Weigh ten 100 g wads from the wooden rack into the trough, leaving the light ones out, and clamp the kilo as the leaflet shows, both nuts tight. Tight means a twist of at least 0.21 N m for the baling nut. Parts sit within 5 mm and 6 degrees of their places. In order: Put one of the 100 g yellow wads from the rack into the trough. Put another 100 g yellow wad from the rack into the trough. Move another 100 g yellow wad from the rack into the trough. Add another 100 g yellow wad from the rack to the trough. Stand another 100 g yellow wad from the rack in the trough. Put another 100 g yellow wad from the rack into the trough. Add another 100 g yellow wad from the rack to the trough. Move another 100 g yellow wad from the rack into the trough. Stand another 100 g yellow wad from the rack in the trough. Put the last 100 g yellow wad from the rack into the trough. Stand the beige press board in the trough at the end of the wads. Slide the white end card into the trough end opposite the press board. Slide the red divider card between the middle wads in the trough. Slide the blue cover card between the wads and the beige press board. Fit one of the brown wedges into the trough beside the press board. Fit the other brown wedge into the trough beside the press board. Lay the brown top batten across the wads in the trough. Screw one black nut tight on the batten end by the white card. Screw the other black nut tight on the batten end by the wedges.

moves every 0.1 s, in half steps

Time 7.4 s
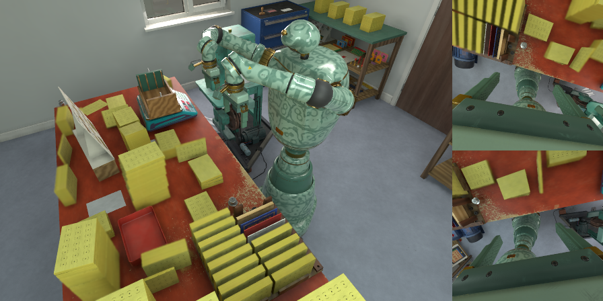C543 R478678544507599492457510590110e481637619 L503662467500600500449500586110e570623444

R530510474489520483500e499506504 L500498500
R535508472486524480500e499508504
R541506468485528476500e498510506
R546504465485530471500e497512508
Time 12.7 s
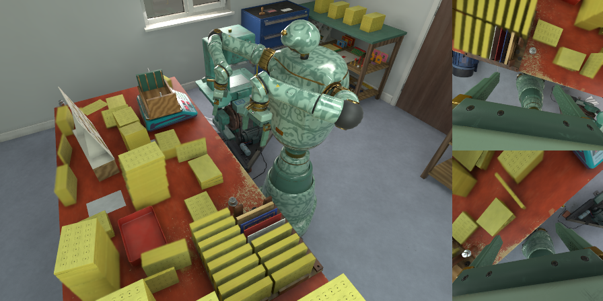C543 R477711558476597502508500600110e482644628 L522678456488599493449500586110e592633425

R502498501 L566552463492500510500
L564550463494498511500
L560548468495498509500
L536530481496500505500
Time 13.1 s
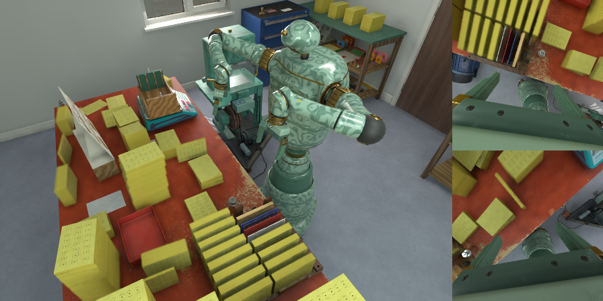C543 R477711558476597502508500600110e482644628 L534688449480597489448499585110e609643418

L513510494
hold
hold
hold
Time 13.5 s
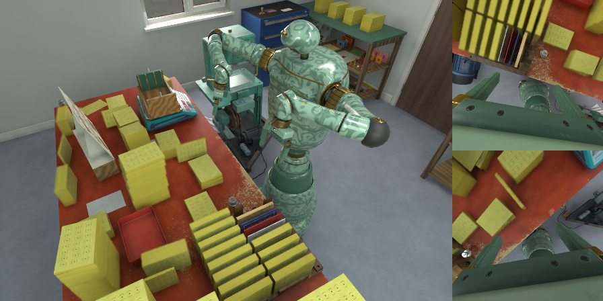C543 R477711558476597502508500600110e482644628 L537691447479597488448500586110e611644418

hold
L503498499
hold
hold
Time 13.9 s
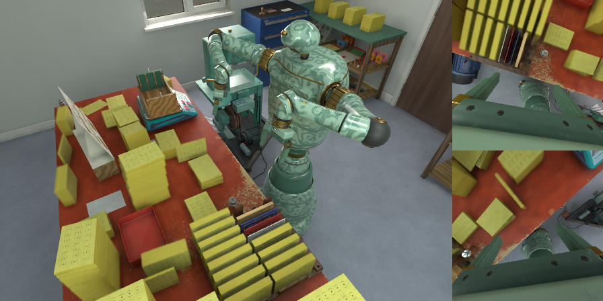C543 R477711558476597502508500600110e482644628 L537691447479597488448500586110e612644418

hold
B501500501
B503502505
B506504510
B510506516
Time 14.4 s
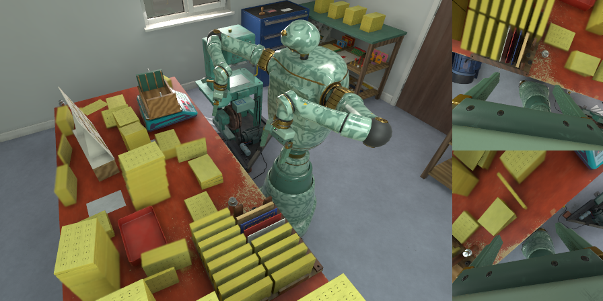C543 R476711555476597501507501600110e480644625 L538690445479597487447500585110e613644417

B514508522
B517510526
B519511530
B521513535
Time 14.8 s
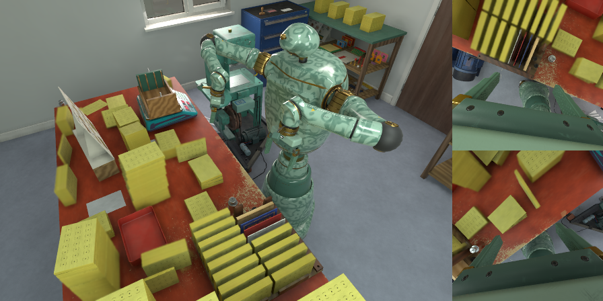C543 R473711542476597500500500600110e471644609 L542690435480597486442500581110e619644412

B524515539
B526516541
B527516543
B528517545
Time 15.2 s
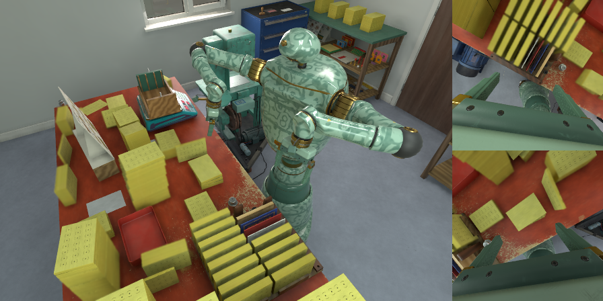C543 R470711516476597497488500599110e459644582 L551691419482597484432500574110e631644404

B529518546
B529518546
B528517546
B527517544
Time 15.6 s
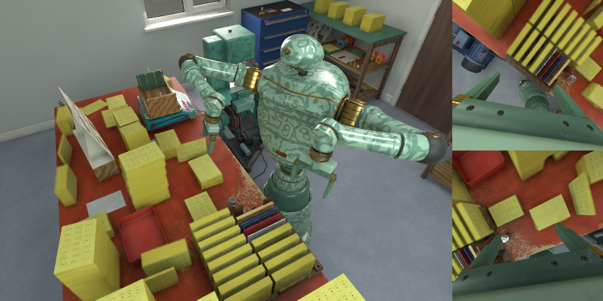C543 R470711486476597494475500597110e450644550 L563691401485597482423500564110e644644398

B526516542
B525515540
B523514537
B521513533
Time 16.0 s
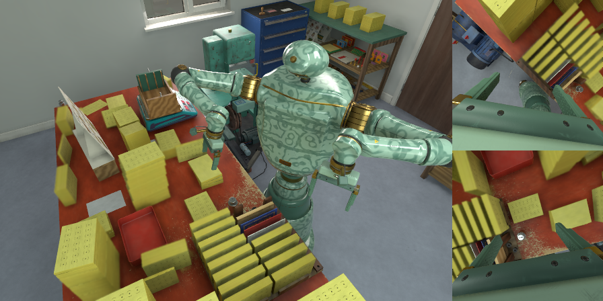C543 R474711457478597490462500592110e446644521 L578691385487597480415500552110e657644394

B518511529
B515509525
B512507519
B509505513
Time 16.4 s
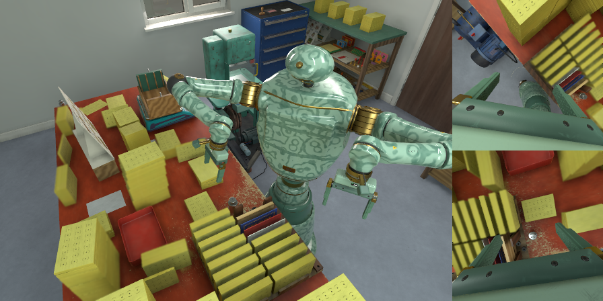C543 R478711441478597489455500589110e445644503 L587691378489597479411500546110e665644392

B505503508
hold
hold
hold
